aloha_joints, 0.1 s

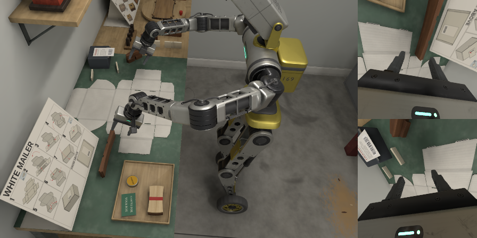R joints 64 33 -58 77 50 -79 125, 617 -218 113, 42 1 -91, -91 -1 -42, 70. L joints 102 39 -122 79 85 -49 136, 611 259 112, 42 1 -91, 91 1 42, 62. Torso joints 472. Base. Camera 352 977 1082, 1 -64 -77, -100 -6 4
[1.775, 0.672, -2.133, 1.376, 1.490, -0.851, 2.372, 0.56, 1.109, 0.577, -1.016, 1.346, 0.878, -1.385, 2.177, 0.64, 0.472, 0.000, 0.000, 0.000]

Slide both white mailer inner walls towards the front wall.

[1.748, 0.662, -2.131, 1.354, 1.483, -0.834, 2.371, 0.20, 1.096, 0.565, -1.020, 1.323, 0.867, -1.362, 2.172, 0.27, 0.472, 0.000, 0.000, 0.000]
